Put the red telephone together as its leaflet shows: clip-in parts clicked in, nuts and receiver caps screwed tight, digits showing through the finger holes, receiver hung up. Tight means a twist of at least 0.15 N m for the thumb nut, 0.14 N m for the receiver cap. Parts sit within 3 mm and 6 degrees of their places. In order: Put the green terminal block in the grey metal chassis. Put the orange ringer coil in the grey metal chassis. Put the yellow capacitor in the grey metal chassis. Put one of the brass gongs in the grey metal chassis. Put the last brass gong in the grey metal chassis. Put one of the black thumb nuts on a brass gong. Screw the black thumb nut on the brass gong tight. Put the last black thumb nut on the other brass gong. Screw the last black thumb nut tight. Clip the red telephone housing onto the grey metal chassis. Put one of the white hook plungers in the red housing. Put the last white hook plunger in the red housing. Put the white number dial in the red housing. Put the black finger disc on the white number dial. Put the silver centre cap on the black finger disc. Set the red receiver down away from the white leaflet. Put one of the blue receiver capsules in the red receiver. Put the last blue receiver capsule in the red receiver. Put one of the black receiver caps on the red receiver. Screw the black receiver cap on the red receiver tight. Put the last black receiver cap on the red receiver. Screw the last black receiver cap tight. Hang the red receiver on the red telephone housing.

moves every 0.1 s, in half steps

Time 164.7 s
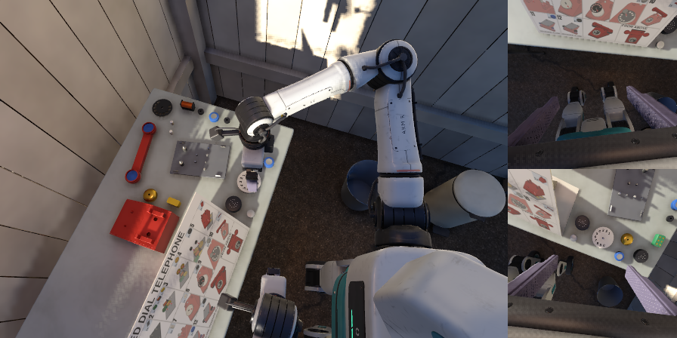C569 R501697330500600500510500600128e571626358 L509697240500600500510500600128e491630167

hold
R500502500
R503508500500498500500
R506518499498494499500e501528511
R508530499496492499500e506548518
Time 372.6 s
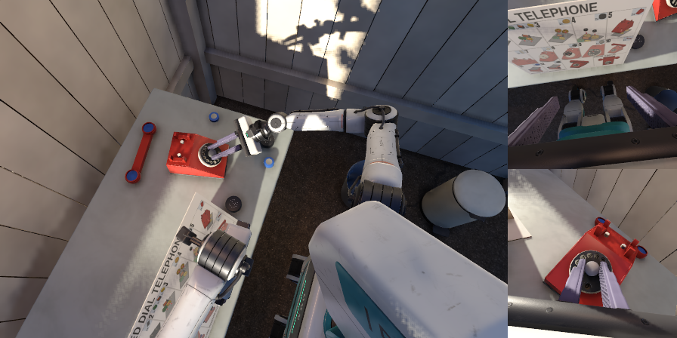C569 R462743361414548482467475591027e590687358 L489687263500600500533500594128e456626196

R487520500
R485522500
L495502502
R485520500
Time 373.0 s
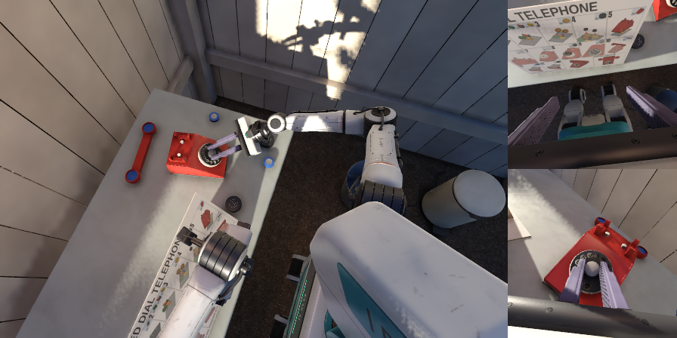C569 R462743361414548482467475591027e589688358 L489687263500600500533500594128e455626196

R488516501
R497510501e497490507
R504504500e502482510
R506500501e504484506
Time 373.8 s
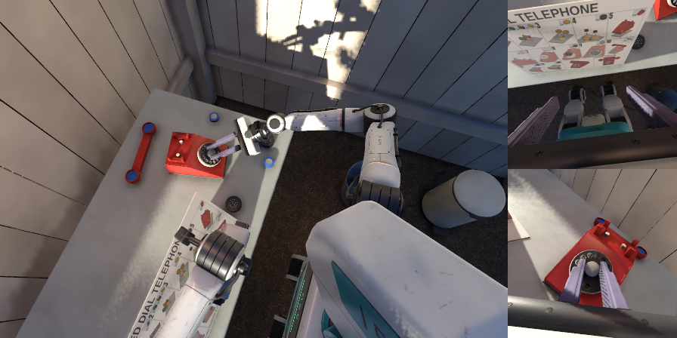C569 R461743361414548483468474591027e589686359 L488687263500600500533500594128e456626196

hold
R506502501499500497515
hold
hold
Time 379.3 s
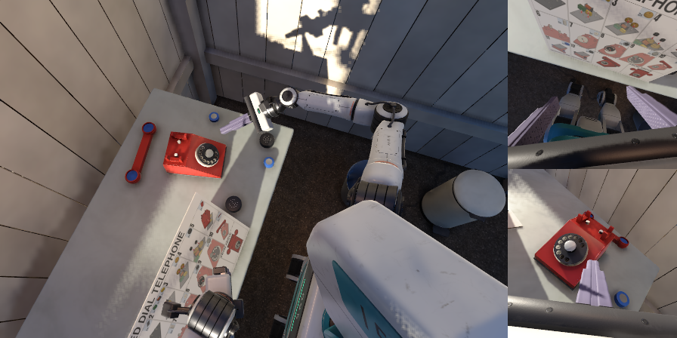C569 R472736379414549482467475591000e594683358 L484700239500600500488500599128e452632171

L488530440500466500500e507510433
L489530442500472500500
L490526449498478499500
L495516469498488499500
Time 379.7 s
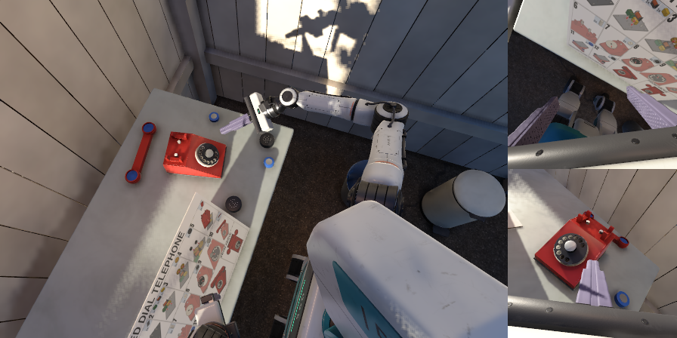C569 R472736379414549482467475591000e594683358 L481706227500600501466500594128e453635157

L498506490
hold
hold
hold
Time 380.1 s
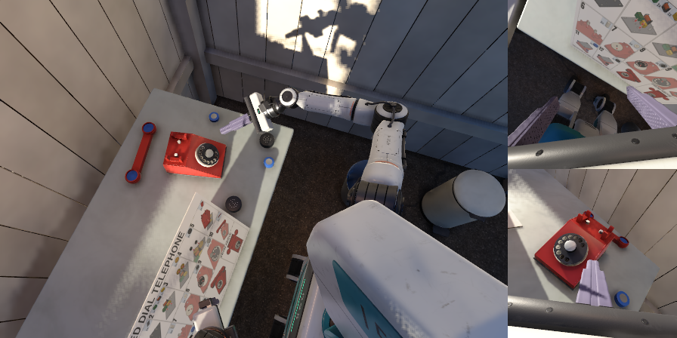C569 R472736379414549483467475591000e594683358 L481707226500600500465500594128e453635156

B497500492
B491500478
R504500502 B484501463
B477501451
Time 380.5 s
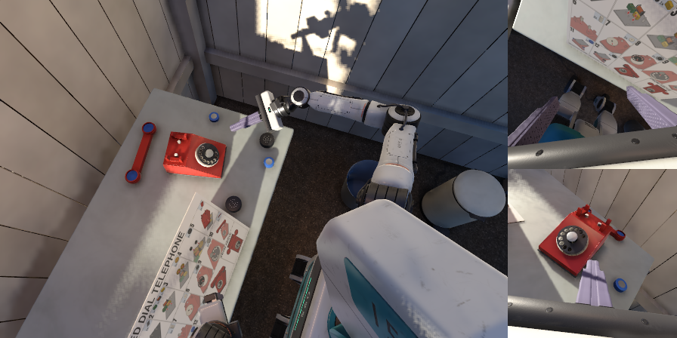C569 R485736383414549488473475593000e606683354 L484707229501600500471500596128e452635161

R504500501 B473501440
B470502433
R502500501 B469502429
L500500500 B468502430
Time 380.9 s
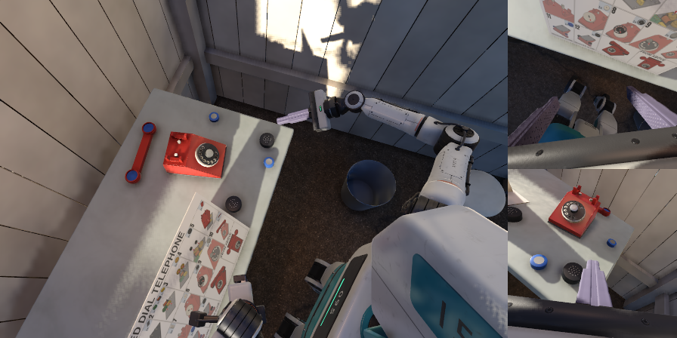C569 R528736389413549505492475597000e641683337 L497707238500600500490500600128e452635178

B470502433
B473502440
B478501450
R496500500 B484501462
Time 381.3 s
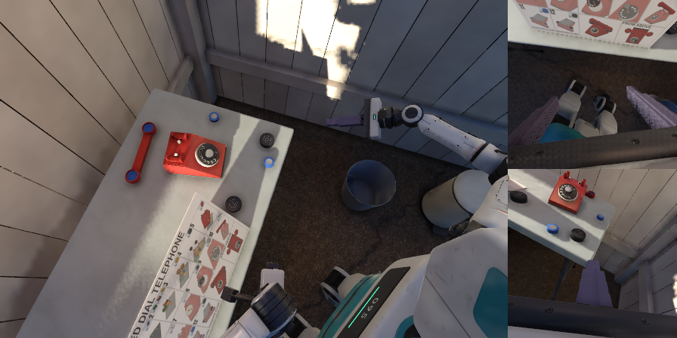C569 R569736386415548521510475596000e670683314 L511707244500600500509500600128e455635193

B490500477
R496502500 B497500490
R494502500 L498500498 B505500492
B514500484
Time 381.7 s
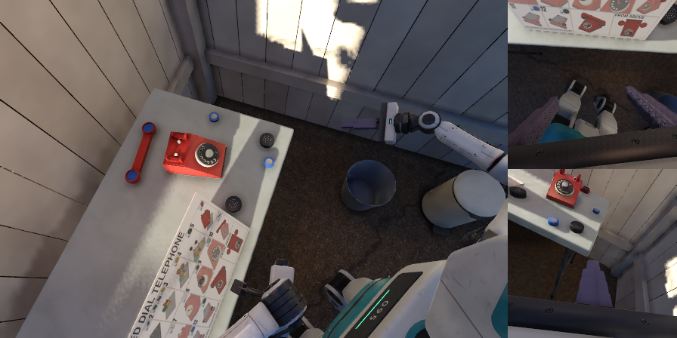C569 R579736385416548526515475596000e676683308 L513707246500600500514500599128e455635198

R500500502 L498502502 B522499471
B529499459
R502502502 B536498448
R502502502 L500500502 B542498440
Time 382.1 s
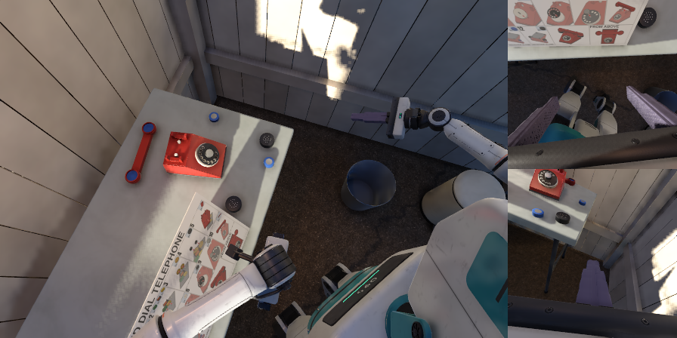C569 R589736393419549533524475594000e679683306 L510707260500600500523500597128e447636222

B547497434
B551497429
R502502499 B554496425
B554496424
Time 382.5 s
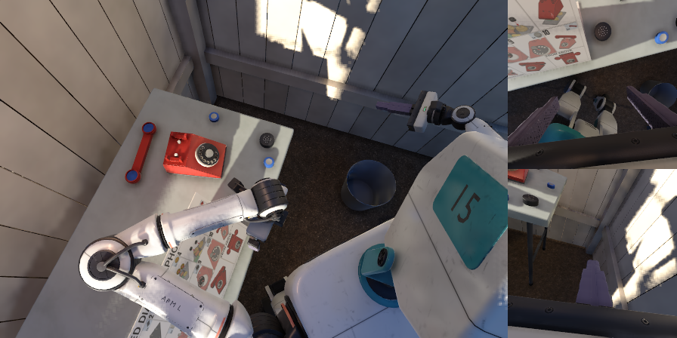C569 R613736405428549549543475587000e683683301 L508707291500600500543500590128e439635269

B554496424
B552496427
B549497431
B544497438
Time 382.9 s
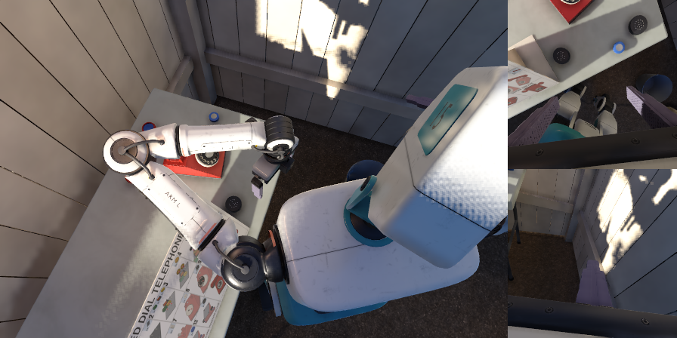C569 R645736412443549566563475573000e686683295 L515707329500600499564500577128e441635319

B539498445
R497498500 B532499454
B525499465
B517499477
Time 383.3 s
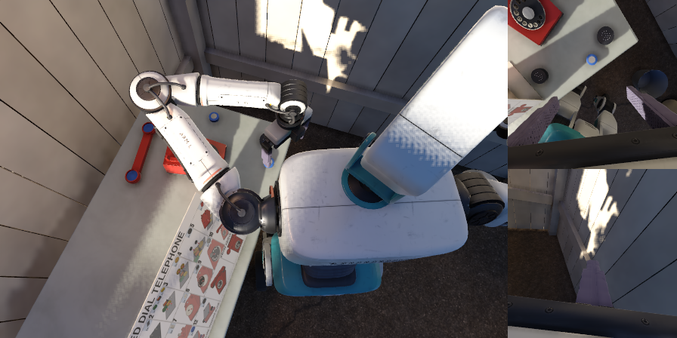C569 R664736413453549573573475563000e688683291 L524707349500600499575500567128e449635350

R500500500 B508500488
R499500501
L497498497
hold
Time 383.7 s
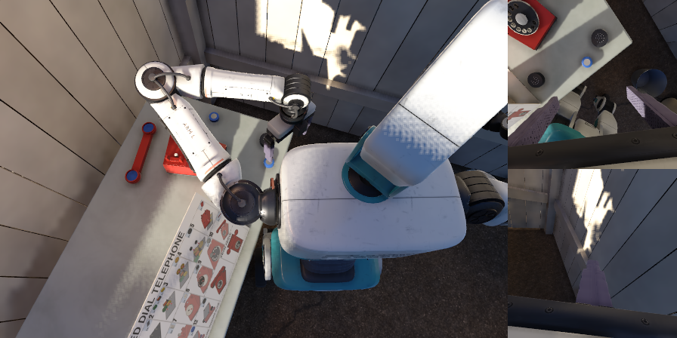C569 R666736413454549574575475562000e688683291 L525707352500600500576500565128e450635354

hold
hold
hold
E503500
E519502
